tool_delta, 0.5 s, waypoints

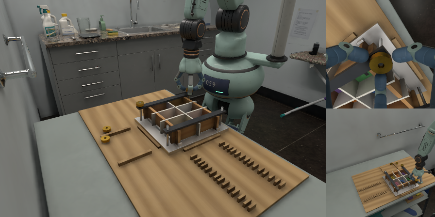R 109 354 830, 0 100 0, 83 0 -56, 36, tips 0 -26 132, 22 13 133, -23 13 132. Base. Camera 446, 0 46 89, 100 1 0

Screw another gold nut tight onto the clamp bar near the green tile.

R500500500500500381499t500501499i500500500m501500500 B500500500
